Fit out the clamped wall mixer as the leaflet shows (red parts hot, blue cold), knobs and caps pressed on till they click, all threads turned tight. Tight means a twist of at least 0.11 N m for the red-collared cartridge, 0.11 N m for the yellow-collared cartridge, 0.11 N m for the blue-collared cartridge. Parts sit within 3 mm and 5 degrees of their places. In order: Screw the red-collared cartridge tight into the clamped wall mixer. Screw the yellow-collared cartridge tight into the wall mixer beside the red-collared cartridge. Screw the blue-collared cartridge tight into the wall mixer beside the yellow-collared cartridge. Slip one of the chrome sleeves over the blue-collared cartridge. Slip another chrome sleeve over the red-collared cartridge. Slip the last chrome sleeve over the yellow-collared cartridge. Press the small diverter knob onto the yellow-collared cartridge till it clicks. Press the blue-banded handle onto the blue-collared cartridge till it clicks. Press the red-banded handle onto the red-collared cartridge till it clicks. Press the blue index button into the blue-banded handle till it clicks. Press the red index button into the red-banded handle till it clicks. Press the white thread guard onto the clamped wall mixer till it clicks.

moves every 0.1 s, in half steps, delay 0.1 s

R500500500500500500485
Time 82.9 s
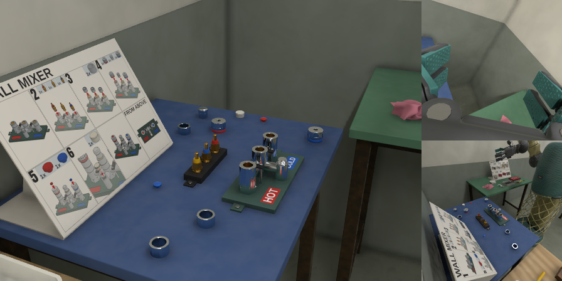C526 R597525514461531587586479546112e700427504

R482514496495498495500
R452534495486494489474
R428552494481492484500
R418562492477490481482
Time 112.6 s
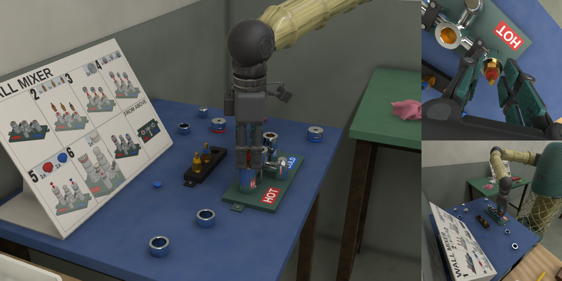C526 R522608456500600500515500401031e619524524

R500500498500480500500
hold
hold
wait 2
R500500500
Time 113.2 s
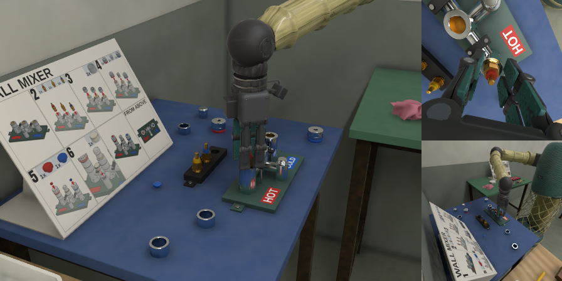C526 R522608456500600500524500403031e619525524

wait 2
R500500500500502500469
R500500500500512500500e500490498
R500500498500548500500e498474491
R500500500500584500500
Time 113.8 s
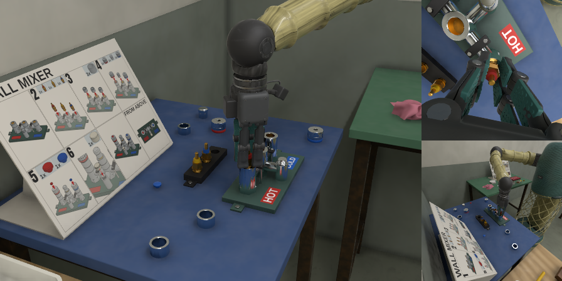C526 R522609456500600500507500400016e619522523

R500500500502598500500
R500500500502602500500
R500500500502604500500
R500500500502604500500
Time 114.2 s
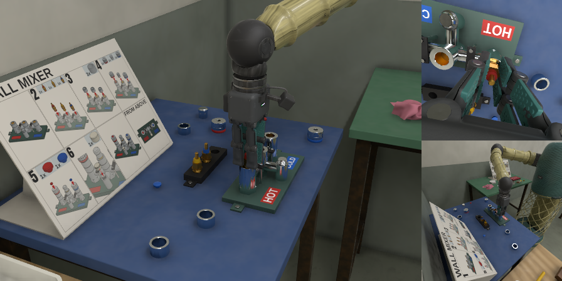C526 R522609456500600500436500424016e618518521

R500500500502602500500
R500500500502602500500
R500500500502602500500
R500500500502602500500
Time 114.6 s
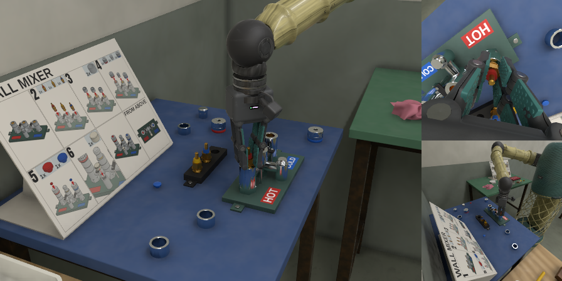C526 R522609456500600499400500492016e618514520

R500500500502602500500
R500500500502604500500
R500500500502604500500
R500500500502602500500
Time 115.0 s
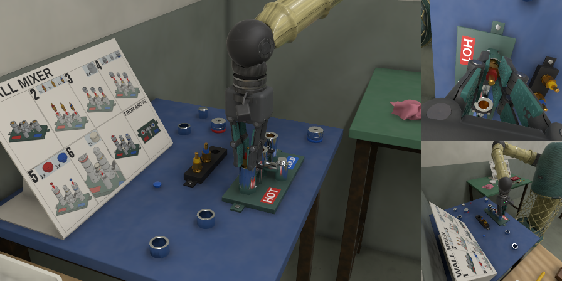C526 R522609456500600499424501565016e618509517

R500500500502602498500
R500500500502604498500
R500500500504602501500e495462475
R500500500502602500500
